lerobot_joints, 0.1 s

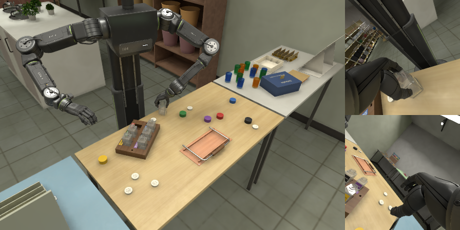R joints -59 72 29 110 -21 25 78, 399 -361 252, 39 32 -87, 66 56 50, 55, tips 13 6 105, 18 73 106, 3 73 105, -10 73 102, -23 75 92. L joints 61 42 -123 111 90 -39 -83, 208 119 63, 0 0 -100, 78 63 0, 38, tips 13 -14 104, 18 -65 105, 3 -65 105, -11 -64 102, -23 -61 91. Torso joints 895. Base. Camera 1330 -464 970, -68 40 -61, 49 87 2
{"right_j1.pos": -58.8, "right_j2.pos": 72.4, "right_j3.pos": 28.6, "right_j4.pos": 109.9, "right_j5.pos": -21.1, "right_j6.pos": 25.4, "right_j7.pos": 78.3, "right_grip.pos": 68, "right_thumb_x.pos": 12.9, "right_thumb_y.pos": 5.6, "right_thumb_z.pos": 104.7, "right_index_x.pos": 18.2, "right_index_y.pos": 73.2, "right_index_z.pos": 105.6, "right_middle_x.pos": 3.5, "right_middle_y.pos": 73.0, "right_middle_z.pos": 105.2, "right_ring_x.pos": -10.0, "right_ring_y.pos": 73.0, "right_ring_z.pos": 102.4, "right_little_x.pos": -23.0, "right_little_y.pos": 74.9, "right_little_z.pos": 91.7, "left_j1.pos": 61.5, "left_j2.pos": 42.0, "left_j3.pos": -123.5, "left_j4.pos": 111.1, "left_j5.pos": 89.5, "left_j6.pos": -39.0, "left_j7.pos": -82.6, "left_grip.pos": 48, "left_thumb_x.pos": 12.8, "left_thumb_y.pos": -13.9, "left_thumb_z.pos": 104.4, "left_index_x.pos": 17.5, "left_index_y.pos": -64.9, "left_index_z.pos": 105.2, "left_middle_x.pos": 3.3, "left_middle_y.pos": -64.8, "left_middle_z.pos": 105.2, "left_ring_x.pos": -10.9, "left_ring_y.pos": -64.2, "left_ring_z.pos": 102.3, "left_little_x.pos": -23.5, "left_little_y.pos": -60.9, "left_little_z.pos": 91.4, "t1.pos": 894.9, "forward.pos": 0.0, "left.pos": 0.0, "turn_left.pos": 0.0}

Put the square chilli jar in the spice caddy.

{"right_j1.pos": -58.8, "right_j2.pos": 72.4, "right_j3.pos": 28.6, "right_j4.pos": 109.9, "right_j5.pos": -21.1, "right_j6.pos": 25.5, "right_j7.pos": 78.3, "right_grip.pos": 68, "right_thumb_x.pos": 12.9, "right_thumb_y.pos": 5.7, "right_thumb_z.pos": 104.8, "right_index_x.pos": 18.2, "right_index_y.pos": 73.0, "right_index_z.pos": 105.6, "right_middle_x.pos": 3.4, "right_middle_y.pos": 72.8, "right_middle_z.pos": 105.2, "right_ring_x.pos": -10.0, "right_ring_y.pos": 72.8, "right_ring_z.pos": 102.4, "right_little_x.pos": -22.9, "right_little_y.pos": 74.9, "right_little_z.pos": 91.9, "left_j1.pos": 62.7, "left_j2.pos": 42.1, "left_j3.pos": -123.1, "left_j4.pos": 112.8, "left_j5.pos": 89.2, "left_j6.pos": -39.9, "left_j7.pos": -80.8, "left_grip.pos": 29, "left_thumb_x.pos": 12.8, "left_thumb_y.pos": -39.9, "left_thumb_z.pos": 97.4, "left_index_x.pos": 17.5, "left_index_y.pos": -50.9, "left_index_z.pos": 102.2, "left_middle_x.pos": 3.3, "left_middle_y.pos": -56.8, "left_middle_z.pos": 103.2, "left_ring_x.pos": -10.7, "left_ring_y.pos": -61.1, "left_ring_z.pos": 102.0, "left_little_x.pos": -23.4, "left_little_y.pos": -60.7, "left_little_z.pos": 91.4, "t1.pos": 894.9, "forward.pos": 0.0, "left.pos": 0.1, "turn_left.pos": 0.0}
